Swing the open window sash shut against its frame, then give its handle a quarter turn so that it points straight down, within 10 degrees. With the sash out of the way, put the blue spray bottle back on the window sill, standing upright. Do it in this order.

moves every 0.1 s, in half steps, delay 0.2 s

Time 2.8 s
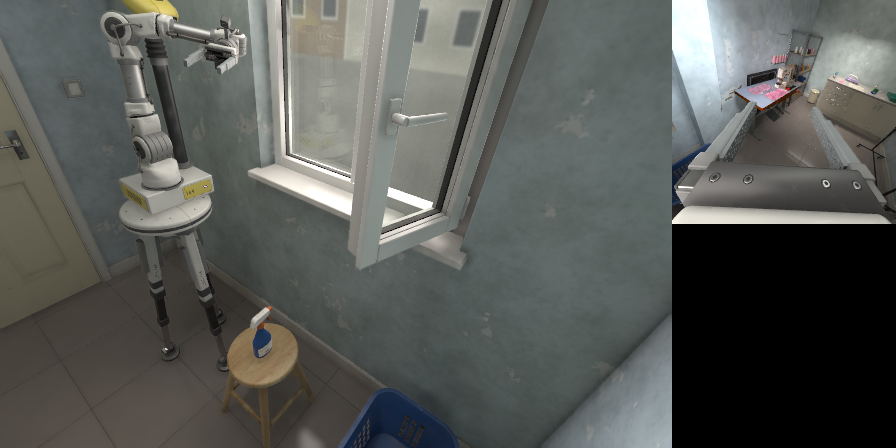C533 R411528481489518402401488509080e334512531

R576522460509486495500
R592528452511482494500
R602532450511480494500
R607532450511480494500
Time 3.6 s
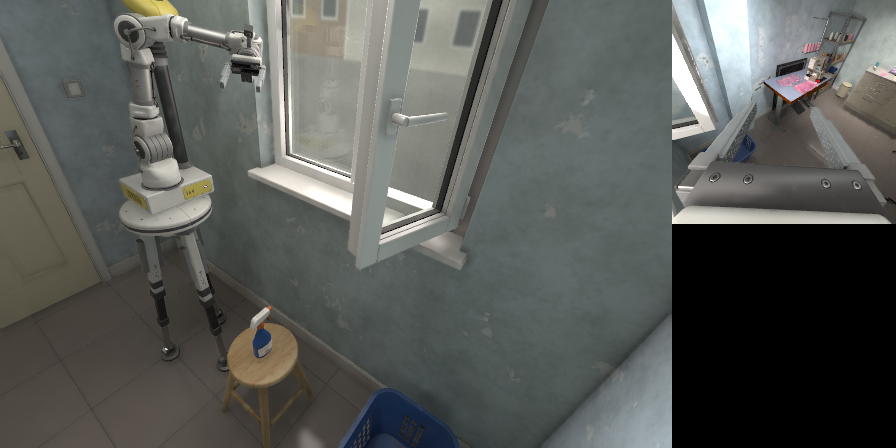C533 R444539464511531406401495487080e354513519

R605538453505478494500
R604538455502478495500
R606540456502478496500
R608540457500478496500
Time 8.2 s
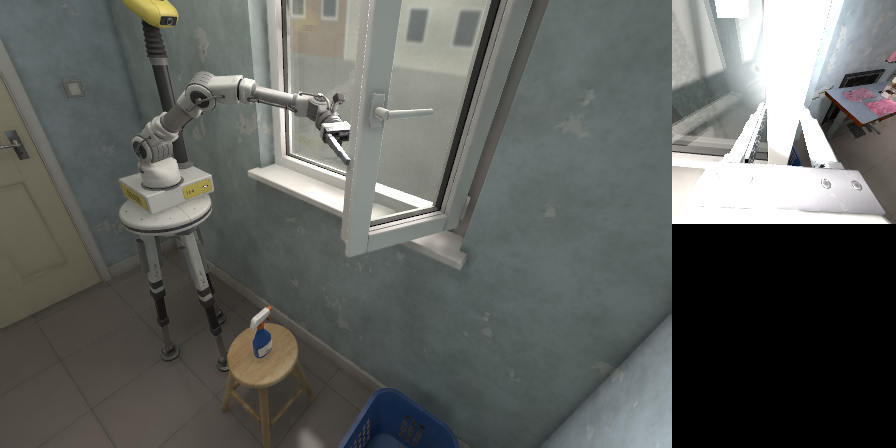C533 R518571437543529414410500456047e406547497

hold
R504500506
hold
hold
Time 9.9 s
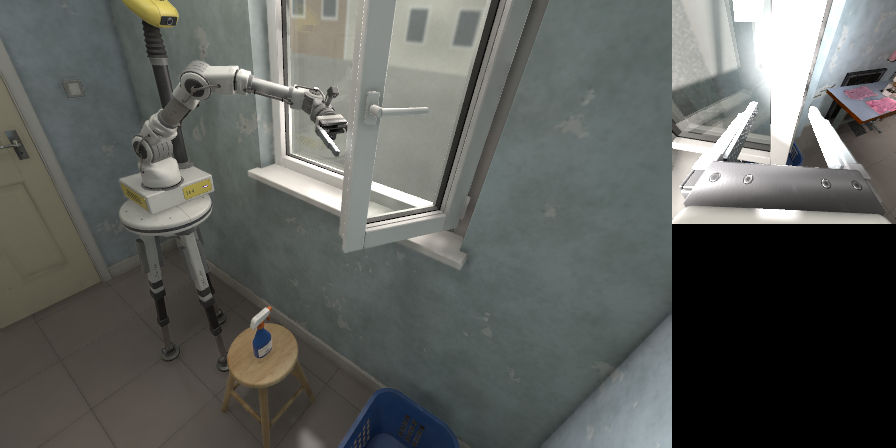C533 R513568448549530418415500448075e397536499

R453484478500460504500
R456488471498460505500
R455488468498460505500e415464488
R455488468498460505460
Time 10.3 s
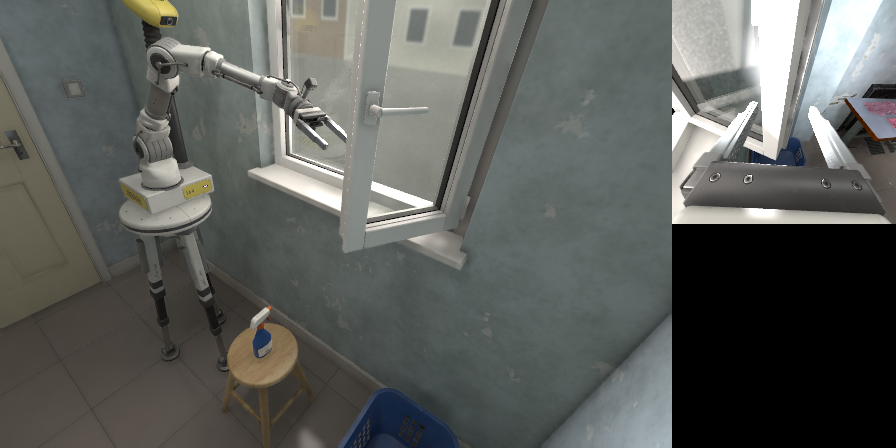C533 R503564445568532434432496427065e377524497

R458488467498460504460
R467488467499460502463
R477490468498462499500
R488494468495462496500
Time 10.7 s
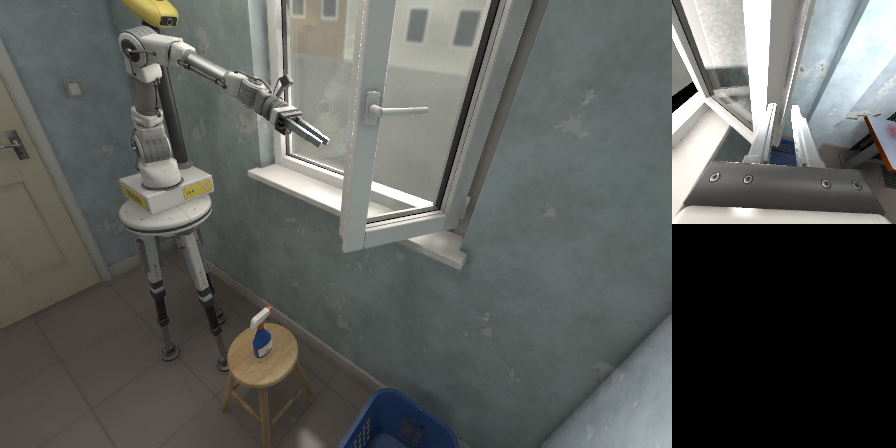C533 R495562438583533455454494411008e364519495

R500492461493464490500
R515486452492464483500
R535484452492466479500
R549488450490470473500
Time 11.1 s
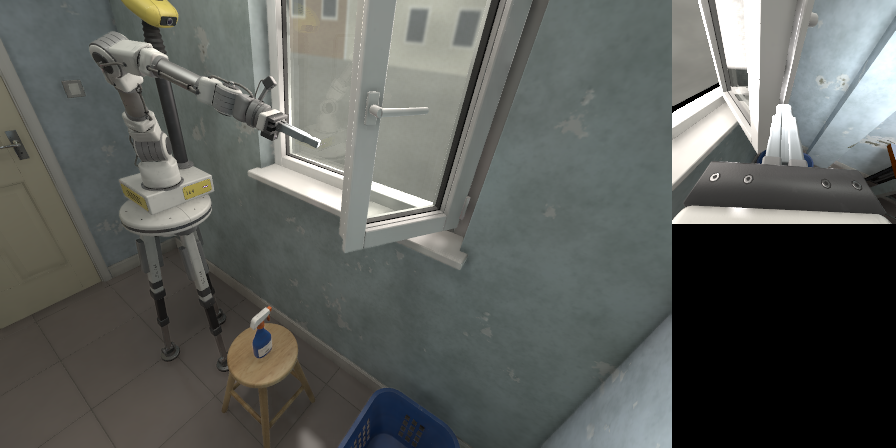C533 R494560433592528474476491403000e356524479

R559490452489474471500
R567494449492476470500
R578494454492476470500
R586496465493478473500
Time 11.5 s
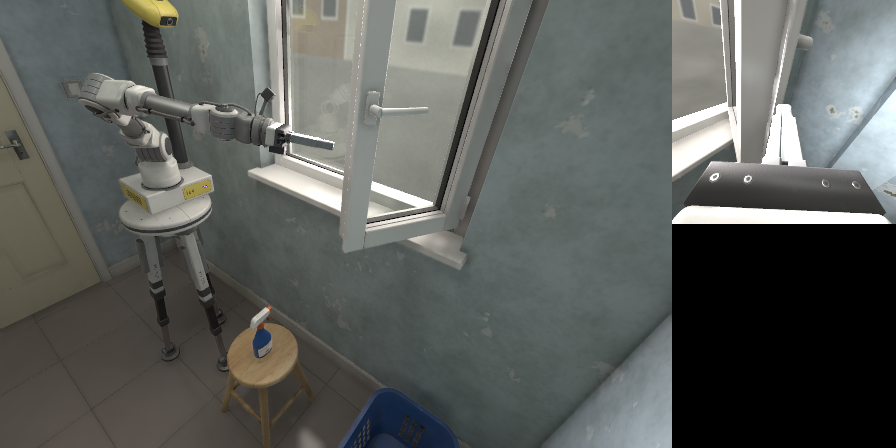C533 R506558421600507495496487401000e361551451

R588496481495486482500
R576494502498494490500
R543492526
R505496542499500497500
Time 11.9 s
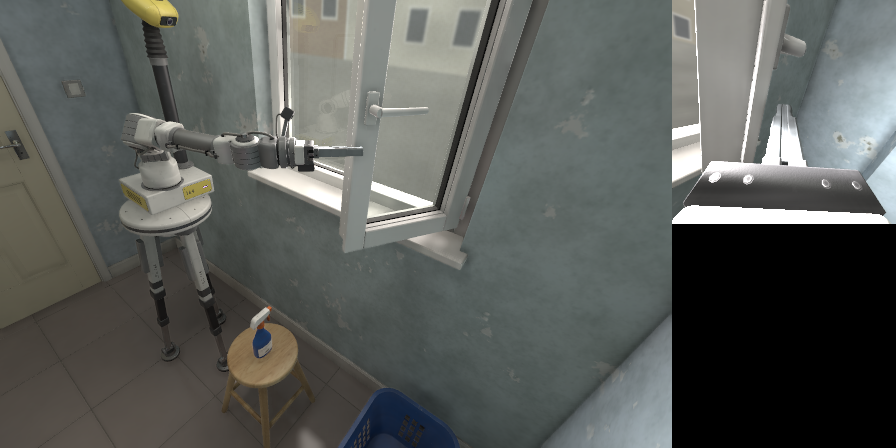C533 R521557416600494506505483402000e378566450

R478496558496498498500
R469496578494494499500
R465496596493492501500
R466498603493492501500
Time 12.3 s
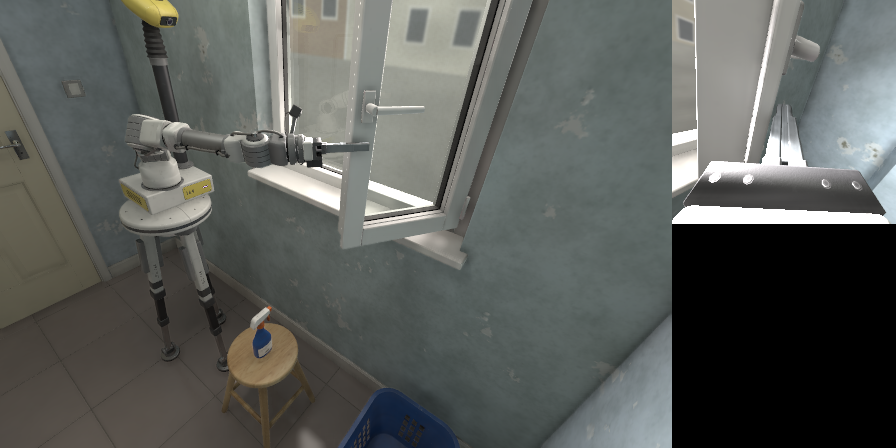C533 R521557427599493508507481402000e377566449

R471498608491492500500
R476500606491492500500
R482500606491490500500
R488500609491490500500
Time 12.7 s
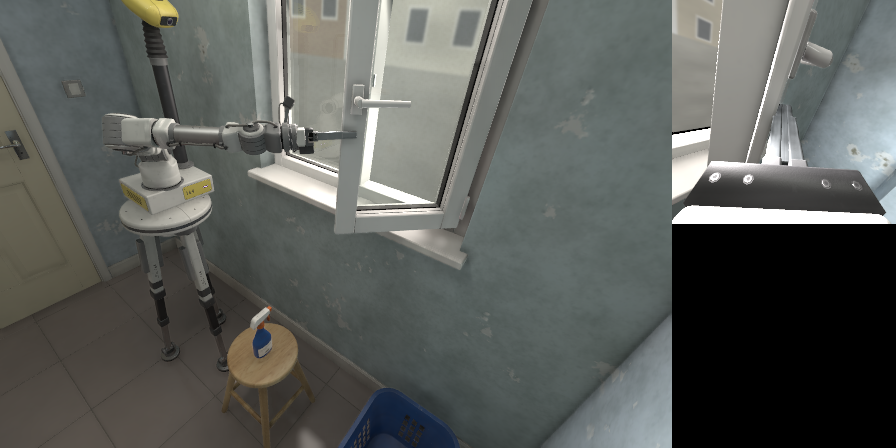C533 R516556446599494513511476404000e369565446

R494500609491490500500
R500500610491490500500
R506500611491490500500
R513500611491490500500
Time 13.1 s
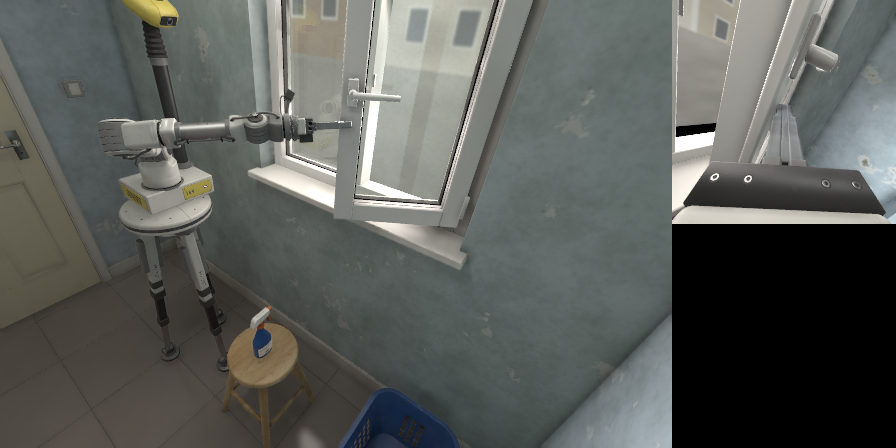C533 R514556468598495519517470406000e367567444

R520500610491488500500
R525502608491488500500
R530502604491490500500
R534502599493492501500
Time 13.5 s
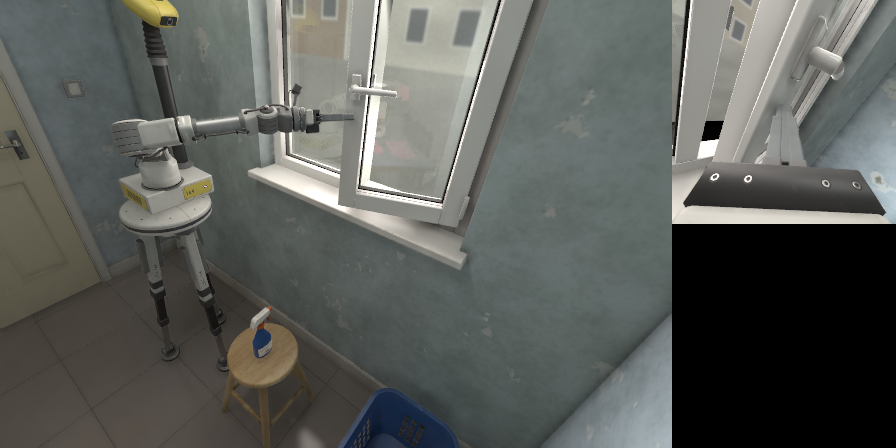C533 R518556492596497527524463410000e376568448

R534500588493492501500
R534500575493494501500
R532500559496496500500
R527500547497496501500
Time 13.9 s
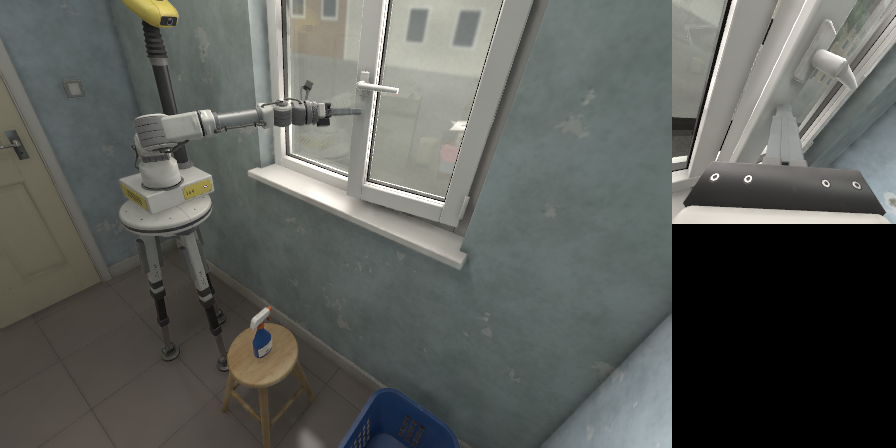C533 R525556510595499532529459413000e387565455

R521500536
R515500525
R512500517
R509500513
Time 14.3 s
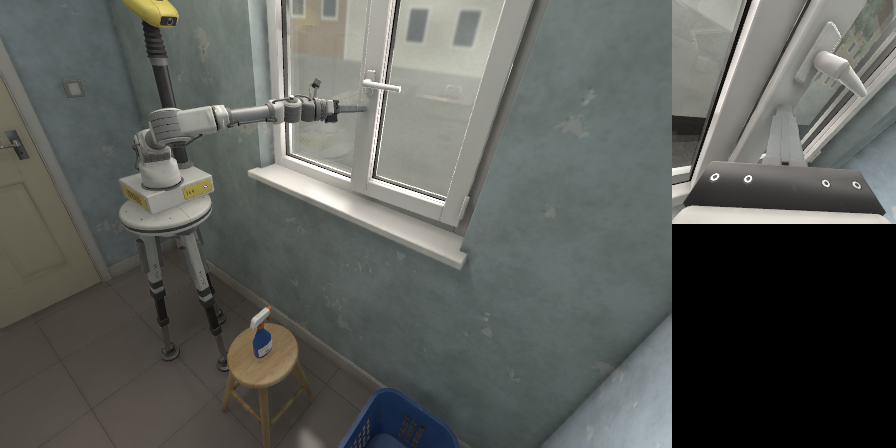C533 R530556518594500533530458414000e393564461

R508500510
R508500510
R508500510
R507500510
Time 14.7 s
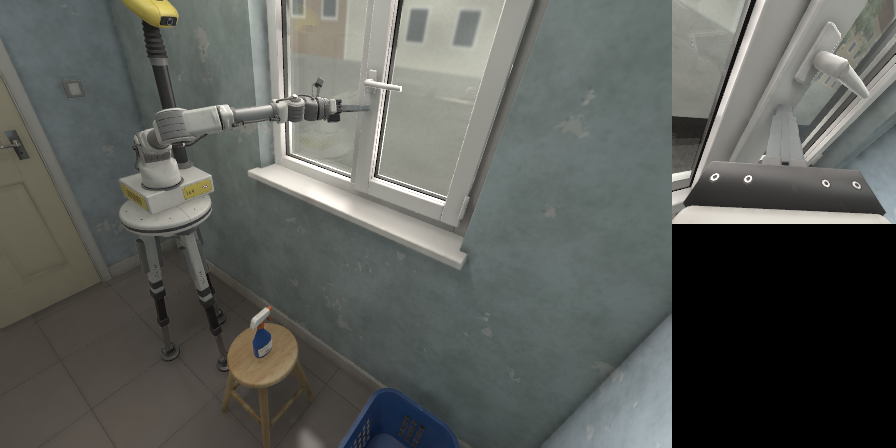C533 R531556521594500533530458414000e395564462

R509500513
R510500516
R512502517
hold
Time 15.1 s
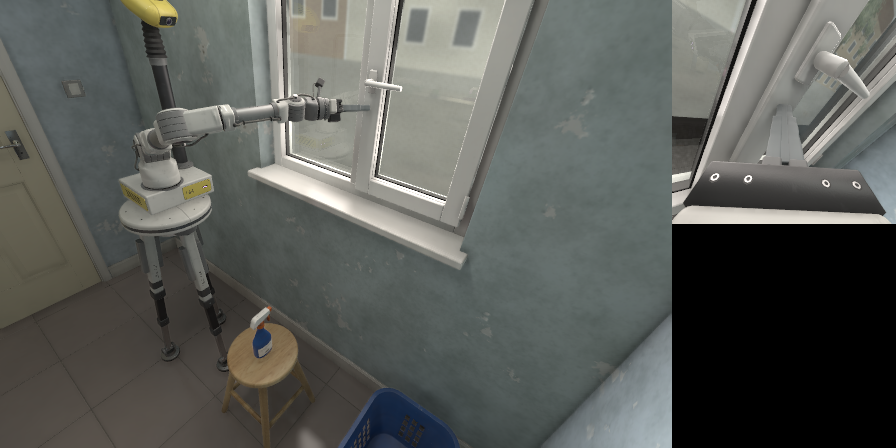C533 R531556521594500533530458414000e395564463

hold
R509500509500500500540
R503498499500500500540
R490498484498498499540
R477496469496496498531
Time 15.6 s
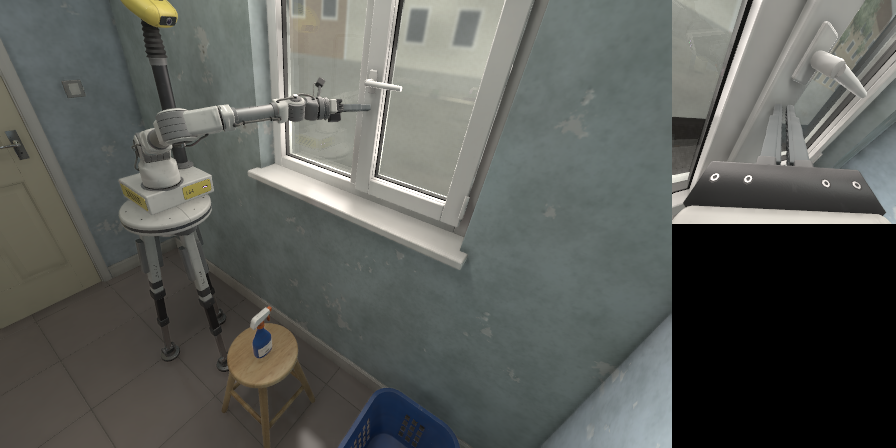C533 R532555518595500532529458414019e395564462

R476484443492498494500
R483472422488502488500
R498468433482502481500
R511466448476500476500
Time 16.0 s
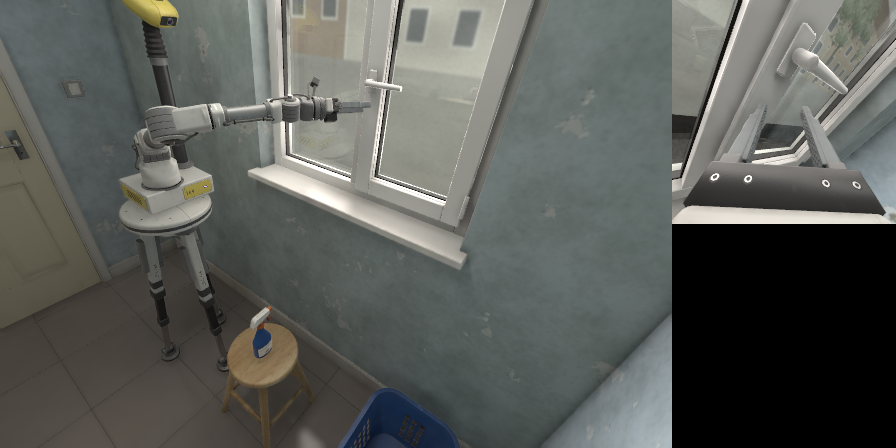C533 R527552509594497533528453416050e388562458

R517466462475500473500
R524468471475502473500
R532468477475502473500
R539468483475502473500
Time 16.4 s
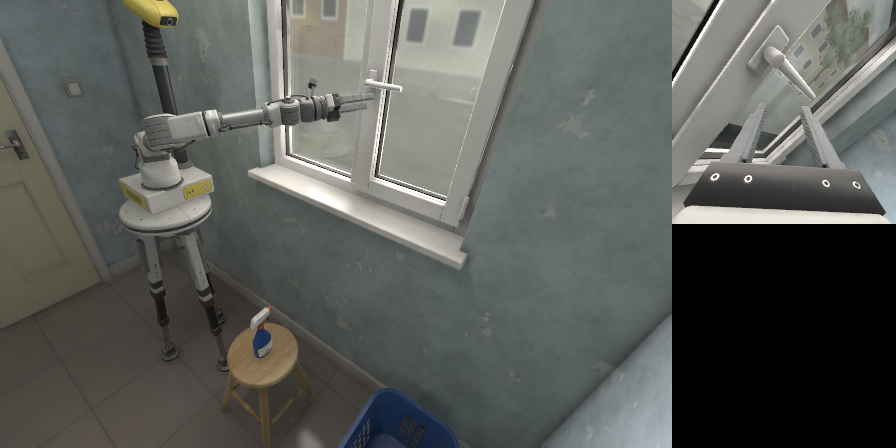C533 R531545500593486534517435426050e390569456

R546466490478502477500
R558468498481502480500e556504554
R558472509487500485500e557494563
R551478513493500492500
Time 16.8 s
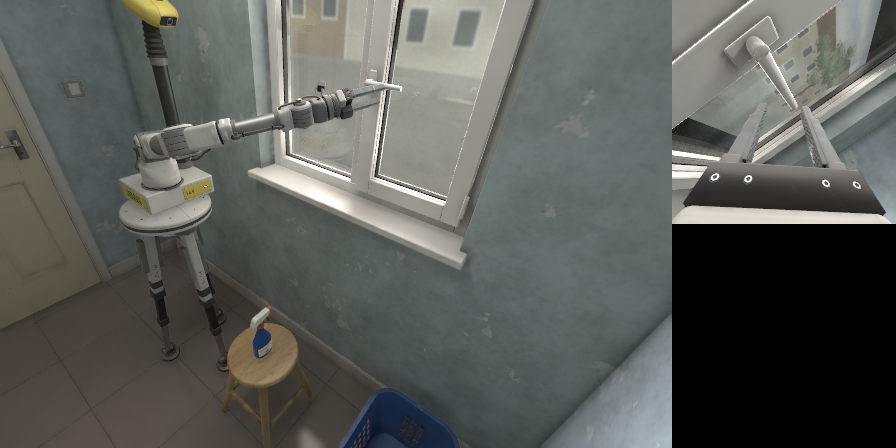C533 R540539498590477536505421438050e400573463

R543484516497502497500
R535488514
R524492511
R515494505
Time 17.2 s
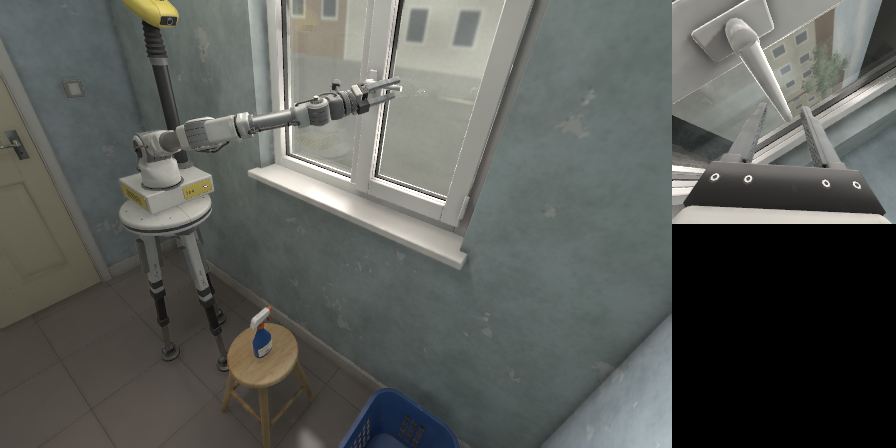C533 R550535500590475537502419441050e409571475

hold
hold
R500500500
hold
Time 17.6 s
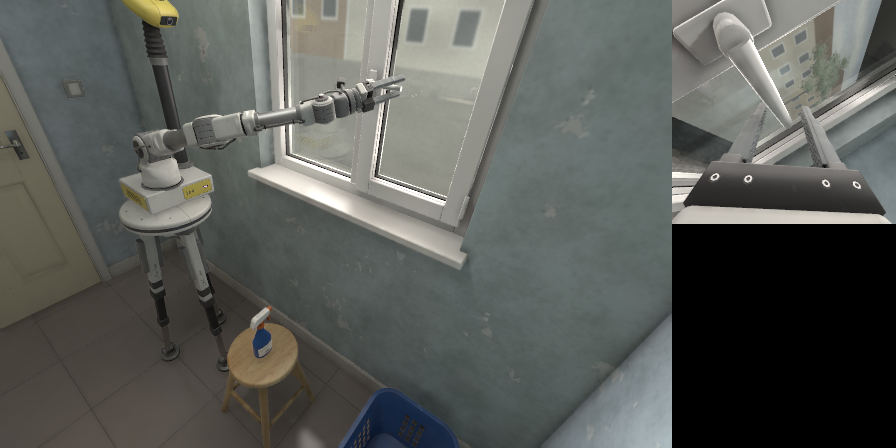C533 R552534501590475536501419441050e411571479

hold
R500500500500500500460
R500500500500500500460
R500500500500500500460
R500500500500500500465
hold
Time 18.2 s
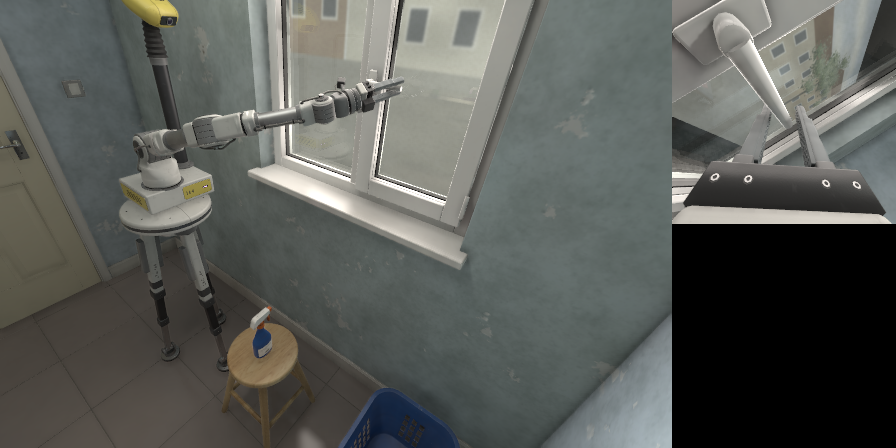C533 R552534501590475536501419441028e411571479

hold
R500500500
R503500503
R506504507506498507500
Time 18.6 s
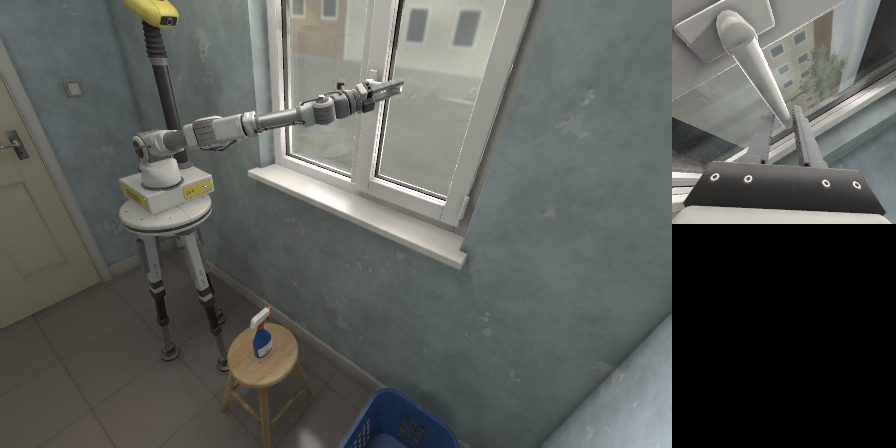C533 R552535501590474536499418442025e412572478

R509510513506498511500
R511524518509498519500
R511548525515500535500e484442517
R506570529520500547500e473424521
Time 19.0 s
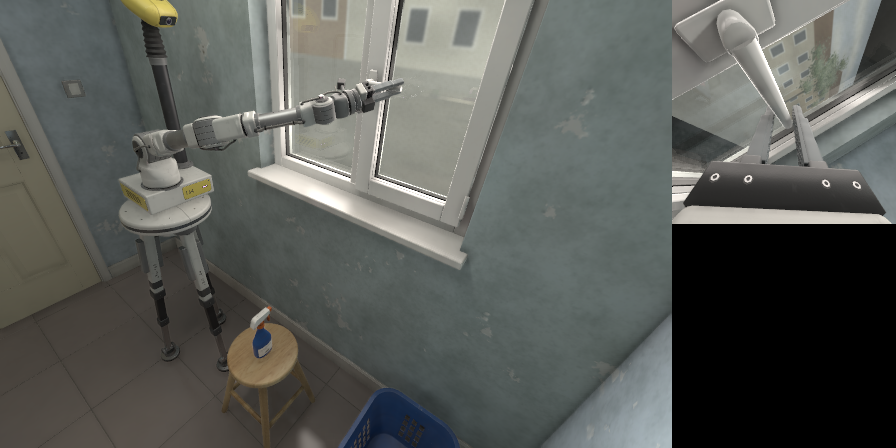C533 R552535501590475536500418443025e412572479

R500582533521498551500e470418528
R493584539519496550500e473424534
R486580544517494550500
R479576550518492548500
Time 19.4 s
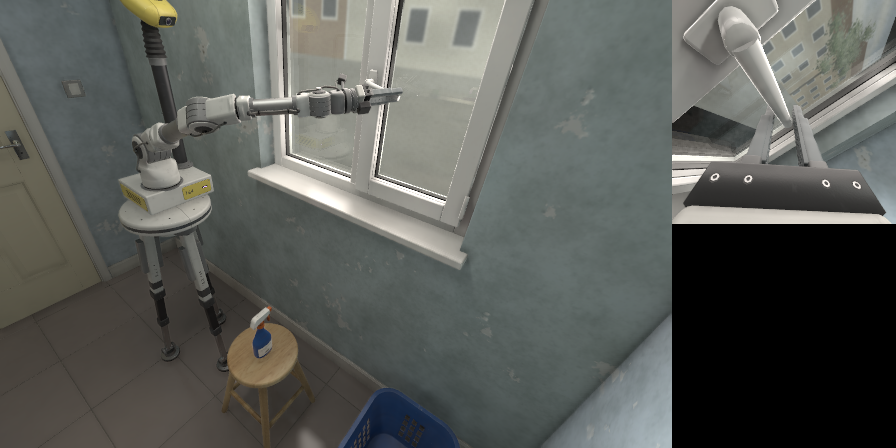C533 R551542501595493531516426434024e407560481

R471568553519488546500
R465562557519486546500
R461554557519486546500
R455546559520486547500
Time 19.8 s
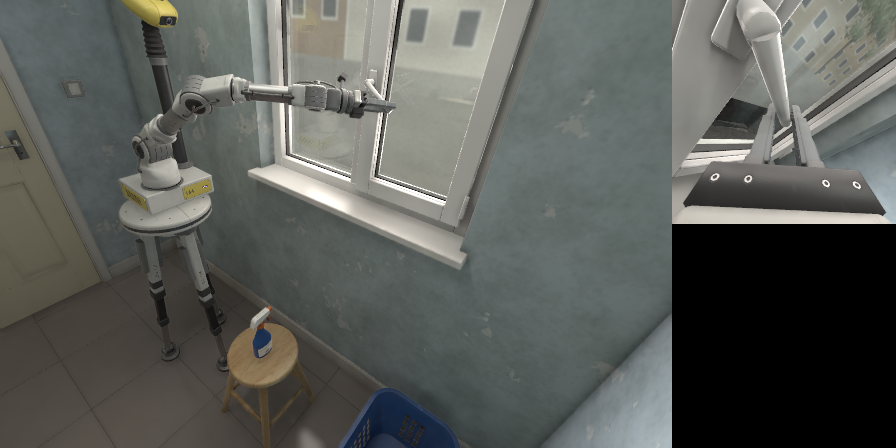C533 R547554504593518532536443426020e402546490

R454538558523486546500
R452528557525488542500
R453520555526490538500
R454512554527492537500
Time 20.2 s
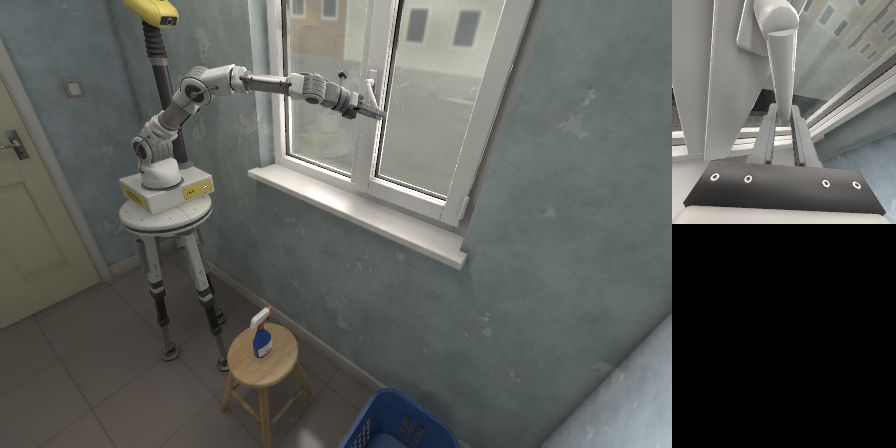C533 R541561509585537538551465422018e402542497

R456508553528492535500
R460502550526492530500
R463498547523492526500
R467494542519494520500
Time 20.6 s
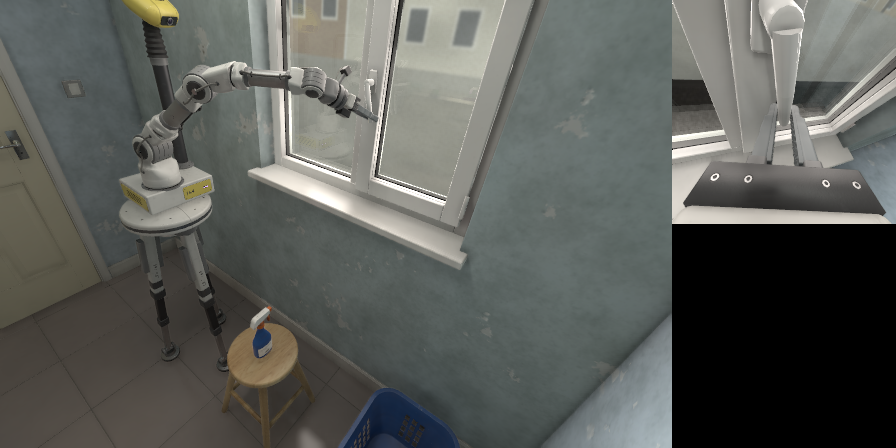C533 R535564513575548545557488418017e402542499

R470492541517494516500
R474490538514494513500
R476490538
R480488535508494506500
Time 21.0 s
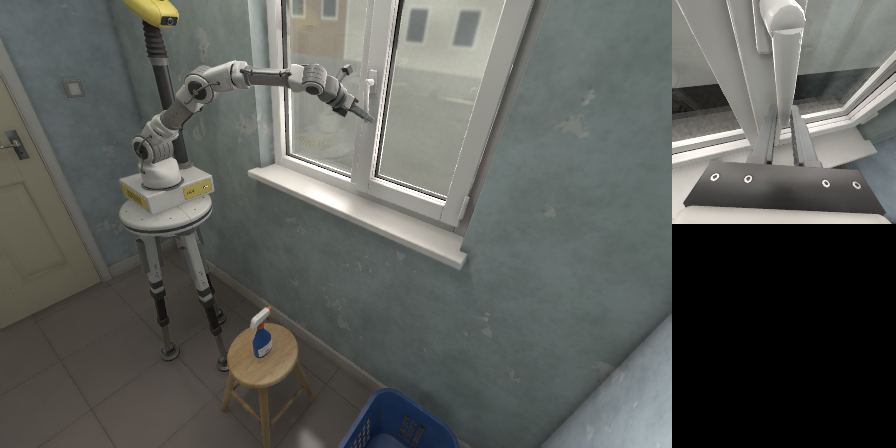C533 R532564515570551549557500418017e403542500

hold
hold
R491494516504496502528
R497498503502500501500
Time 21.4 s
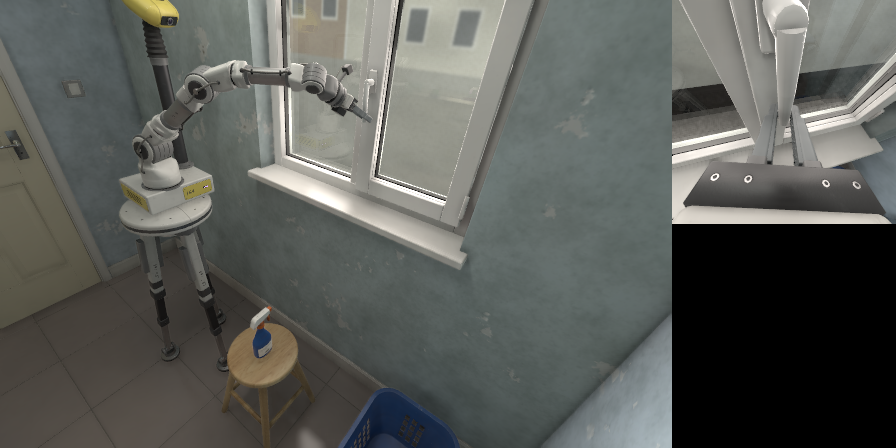C533 R531565515570552550557501418017e403542500

R498500499502500501500
R501504487
R492498488
R479486488
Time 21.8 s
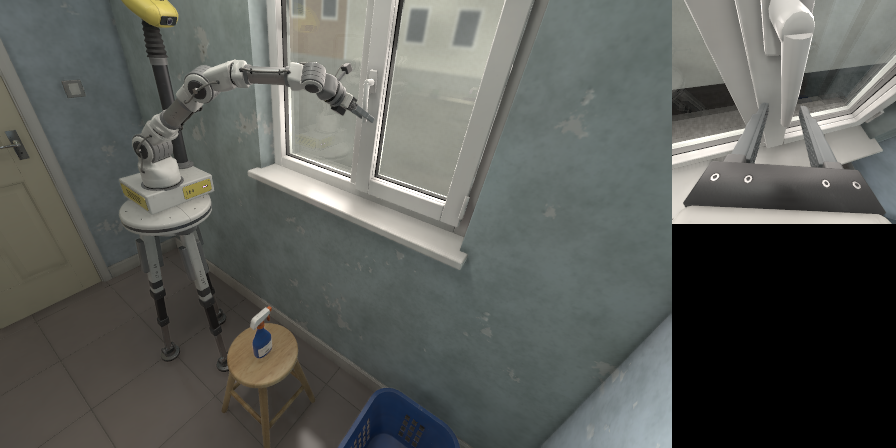C533 R531565515570552550558501418045e403543499

R463474474
R451472462500500500535
R437486451
R427510447499498502500
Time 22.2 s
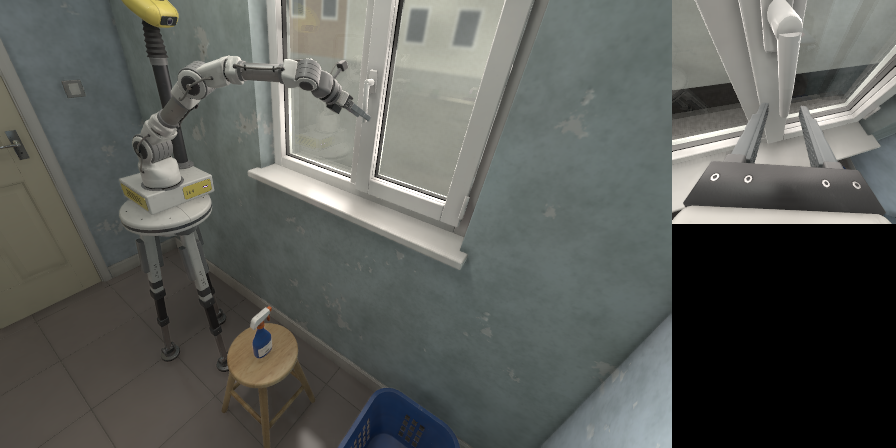C533 R526561512570552550557501418045e400540498

R432546447497496503500
R439576450497496503500
R444594454498496504500
R446598455498494504500
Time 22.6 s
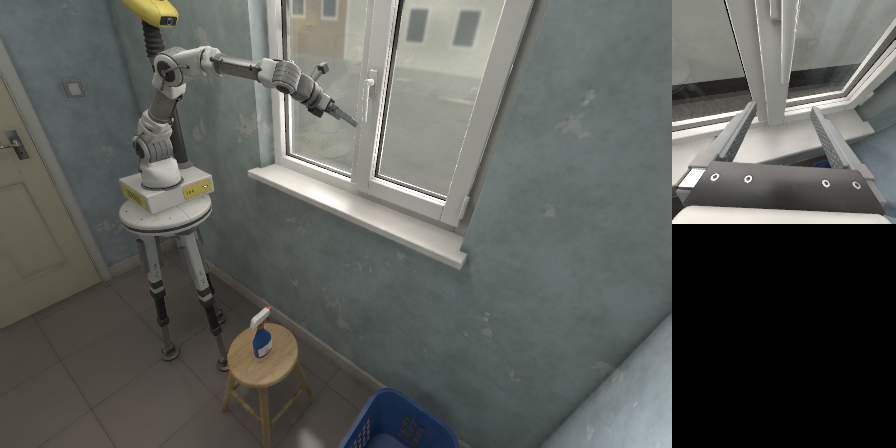C533 R511568500568553550559501419080e385530493

R447596456
R447598456497496503500
R446596455497496503500
R447596458497494503500
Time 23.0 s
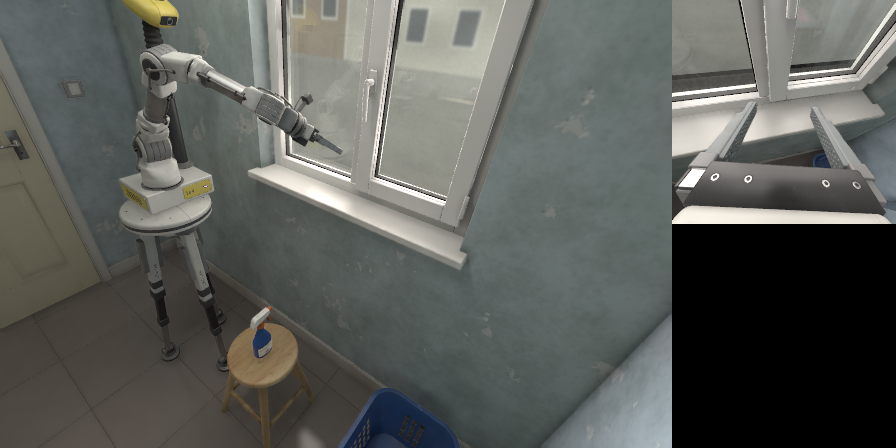C533 R499588491566555551561501421080e380530487

R447598456
R447596456498496504500
R446596455498496504500
R446598455497496503500e494530451
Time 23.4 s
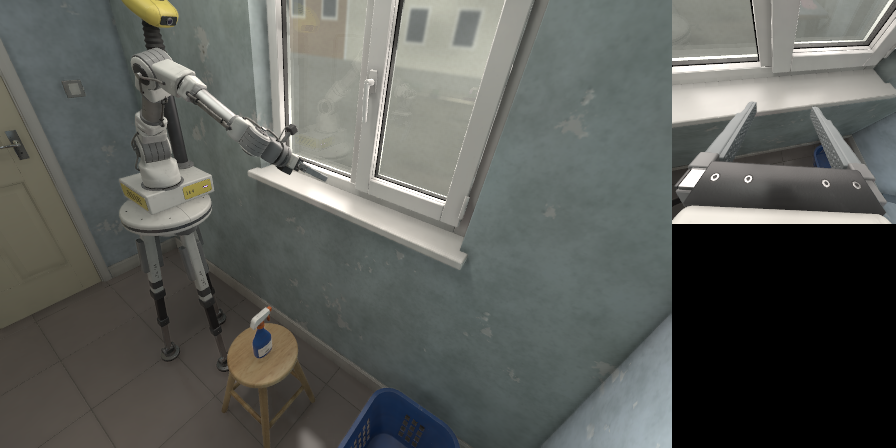C533 R490606483564556552563500423080e379532482

R447596456497496503500
R447594458498496504500
R447598458498496504500
R446598455497496503500
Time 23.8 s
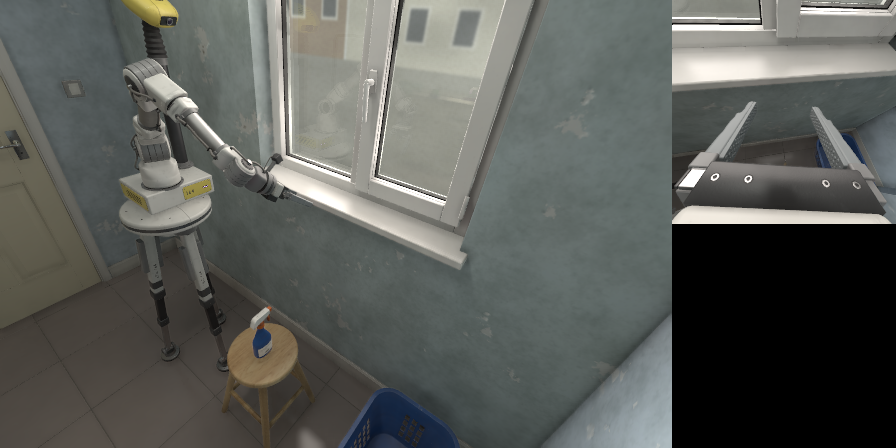C533 R477628473561558553566500425080e377539470

R446598455497496503500
R446596455497494503500
R446596455
R446596455498496504500
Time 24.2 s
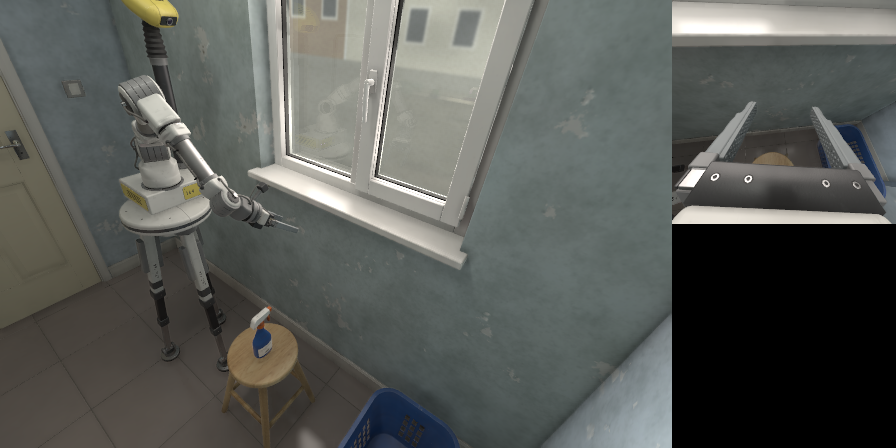C533 R466648464558560554568500427080e377549460

R447596456498496504500
R447598456497496503500
R446598455497496503500e488570455
R447596456497496501500
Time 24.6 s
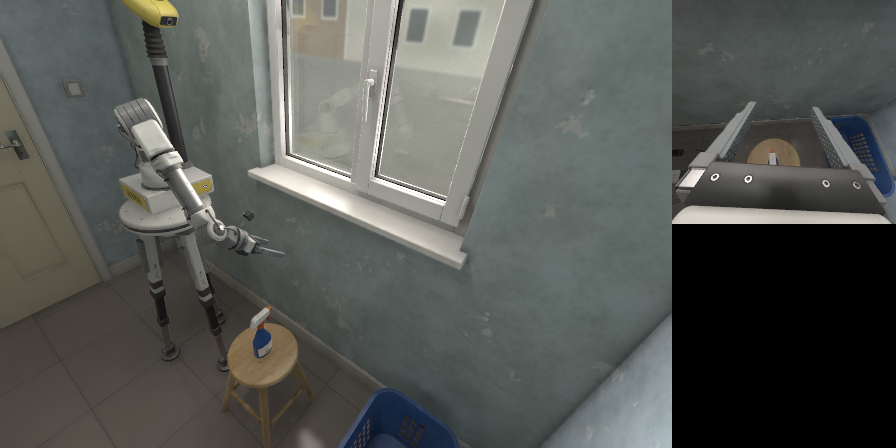C533 R455668455556562555570500429080e376561451

R446596455497496501500
R447596456497496503500
R447596456497496503500
R447596456497496503500
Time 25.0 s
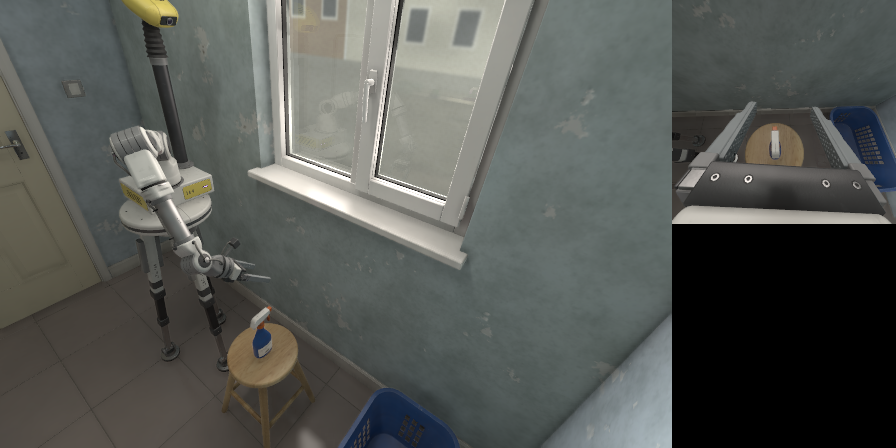C533 R444688446553564556573500431080e373577443

R446596455
R447596456497498503500
R448592459497496503500
R455580464
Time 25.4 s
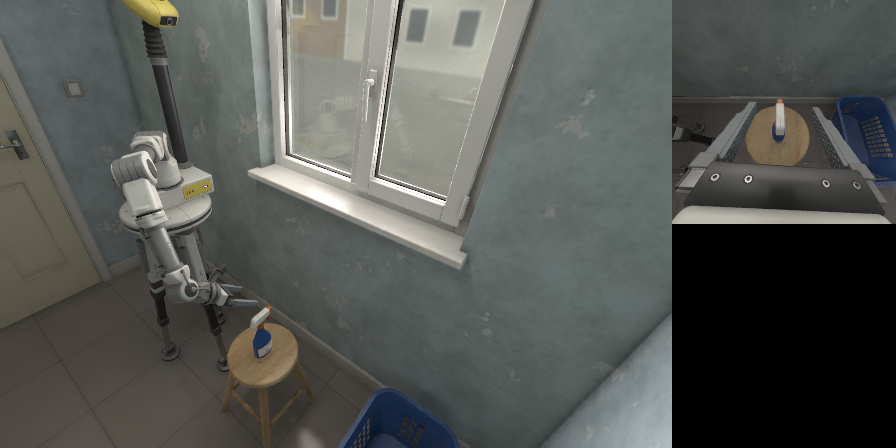C533 R433708437551565556574500433080e371595438

R467560472499498502500
R480538482
R491518491
R497506497497500501500
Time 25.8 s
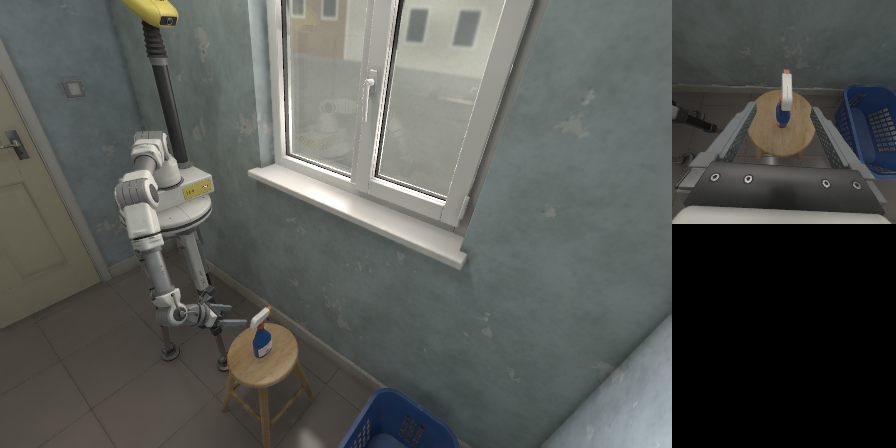C533 R426720432549566557576500434080e369607437

hold
hold
hold
R505510504500500500490
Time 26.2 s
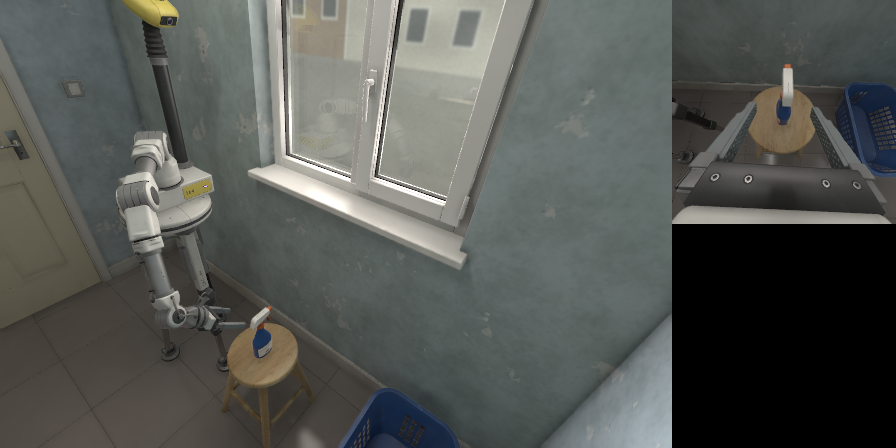C533 R425721431549567556576500435080e369609438

R511522509
R520540518
R529554522
R537568530500498500500
R541576536
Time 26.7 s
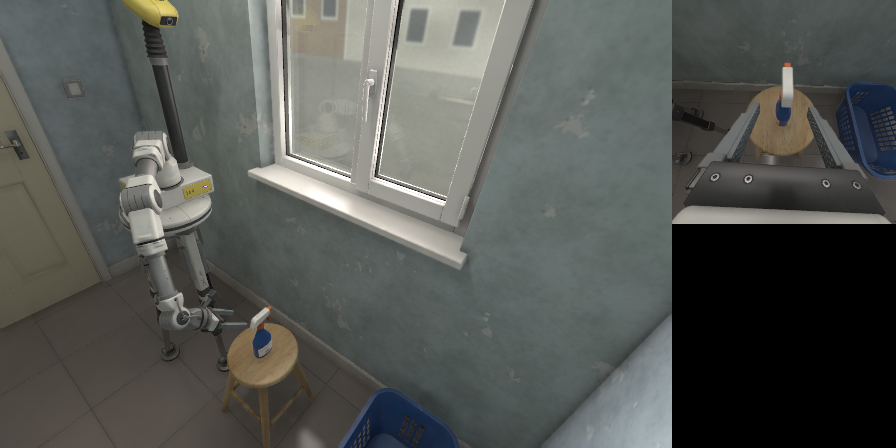C533 R427726433549567556576500435070e370613439

R543574541
R542568543
R538558542
R533550537
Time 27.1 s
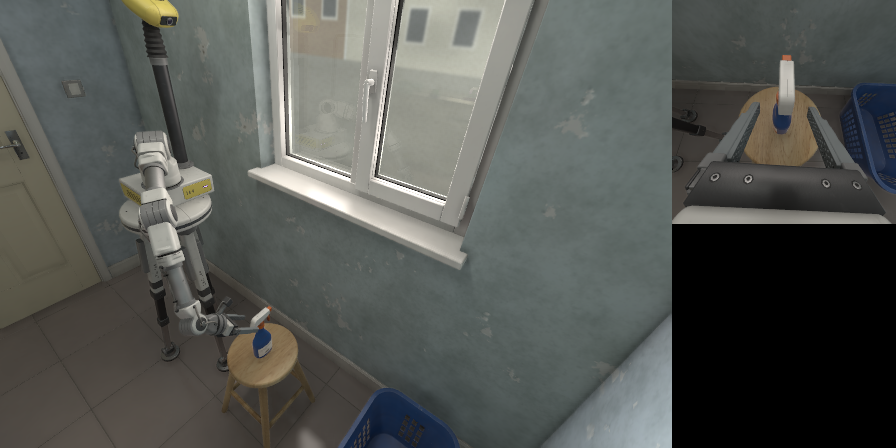C533 R435740440548567557576500436070e376628445

R524536529
R517524521
R510514511
R507508508
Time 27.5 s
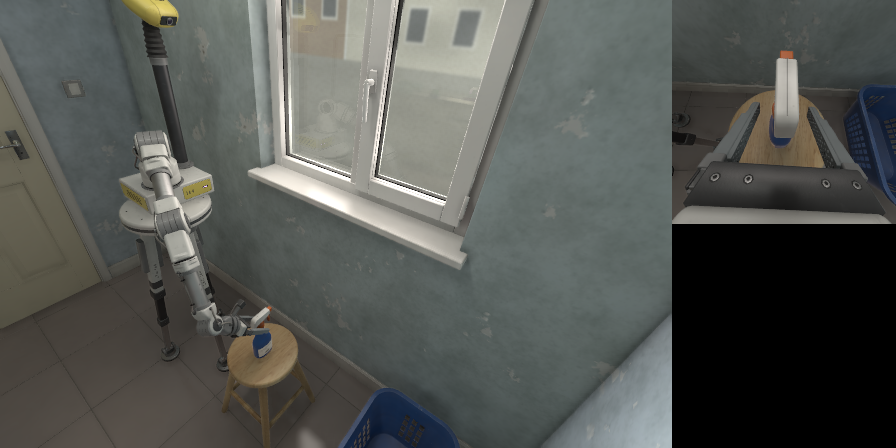C533 R442751448548567557576500435070e380640452

hold
R502502501
hold
R500500500
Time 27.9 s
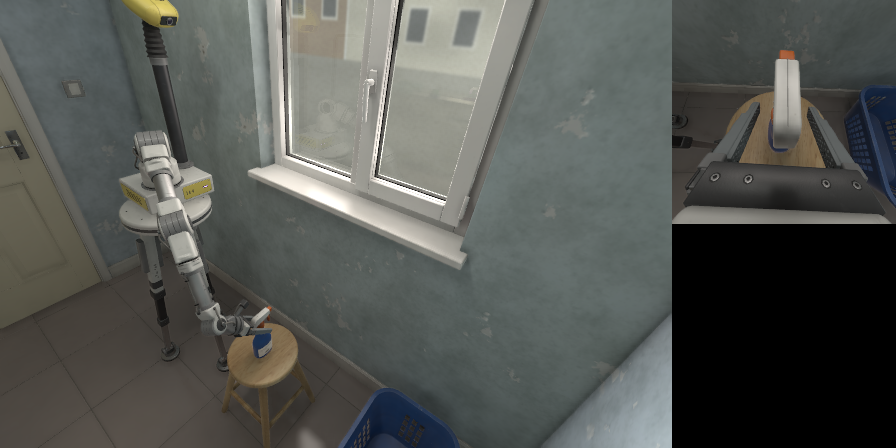C533 R444753450548567557576500435070e381642453

hold
R500500500500500500494
R500500500
R500500500500500500494
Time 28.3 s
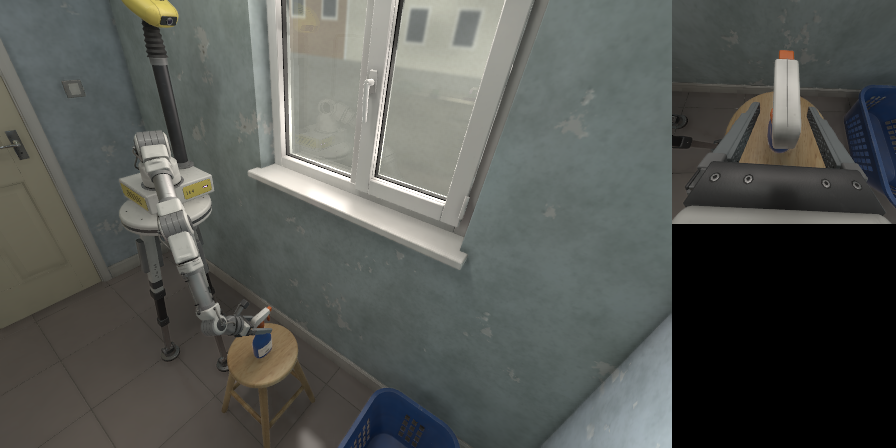C533 R444753449548567557576500435070e381642453

hold
R500500500500500500494
hold
R500500500500500500494
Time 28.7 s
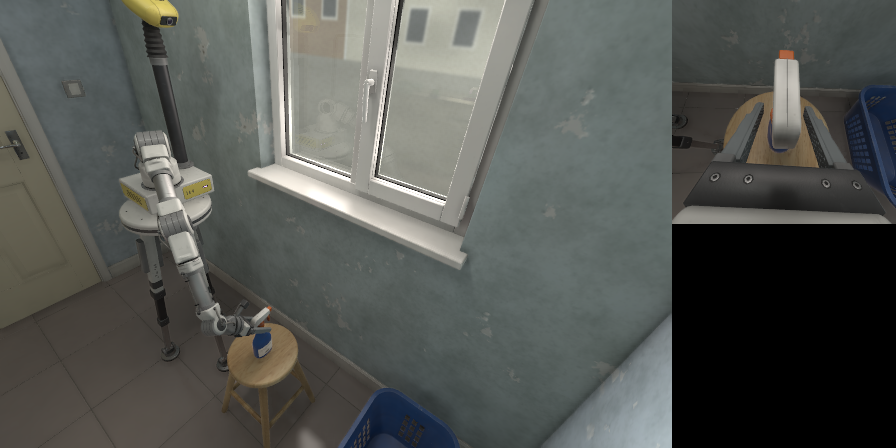C533 R444753449548567557576500435053e381642453

hold
R500500500500500500494
hold
R500500500500500500494
